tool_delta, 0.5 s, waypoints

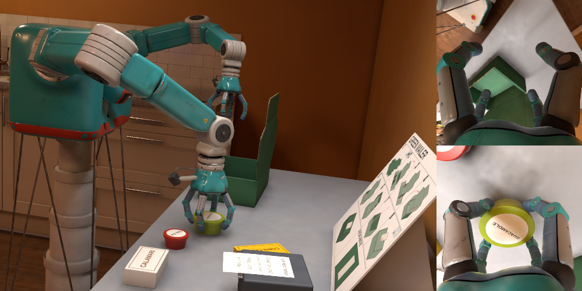R 9 408 1082, 1 100 0, 30 0 95, 61, tips 0 -36 123, 32 0 123, 0 38 123, -42 0 123. L 48 241 1642, -1 99 -11, 22 11 97, 95, tips 0 54 123, 55 0 123, 0 -54 123, -54 0 123. Base. Camera 433, 2 21 98, 100 -9 0

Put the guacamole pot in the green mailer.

R500506401500500498485t500513496i481500494m500481494r522500495 L500500500500500500501t500500500i500500500m500500501r500500500 B500500500
